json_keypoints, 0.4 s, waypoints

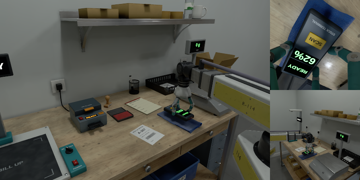R 297 -502 62, 0 0 -100, -65 -76 0, 77, tips 0 -62 146, 33 22 146, -32 21 146. Camera 396 460 553, 16 -92 -37, -98 -18 0
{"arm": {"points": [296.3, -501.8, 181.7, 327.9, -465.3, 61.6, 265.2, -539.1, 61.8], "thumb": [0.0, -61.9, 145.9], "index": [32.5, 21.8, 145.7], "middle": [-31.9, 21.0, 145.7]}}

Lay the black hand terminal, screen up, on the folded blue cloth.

{"arm": {"points": [296.2, -501.9, 147.7, 322.9, -471.2, 27.7, 270.3, -533.2, 27.7], "thumb": [0.0, -28.2, 142.6], "index": [22.6, -2.3, 138.9], "middle": [-24.6, -1.1, 139.8]}}
